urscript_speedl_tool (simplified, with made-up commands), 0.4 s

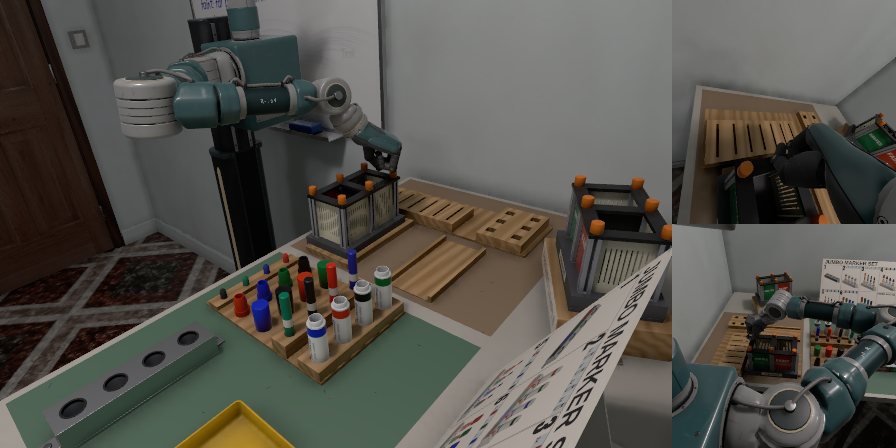R 73 370 915, 0 100 8, 99 -1 12, 0, tips 35 65 102, 20 42 63, 5 40 63, -10 38 58, -22 38 54. Base. Camera 490, -4 46 89, 100 8 0

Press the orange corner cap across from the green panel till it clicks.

speedl(in_tool([-0.001, 0.000, 0.006, 0.00, 0.00, 0.00]), a=5)
rq_move(255)
set_thumb([0.000, 0.000, 0.000])
set_index([0.000, 0.000, 0.000])
set_middle([0.000, 0.000, 0.000])
set_ring([0.000, 0.000, 0.000])
set_little([0.000, 0.000, 0.000])
set_base([0.000, 0.000, 0.000])
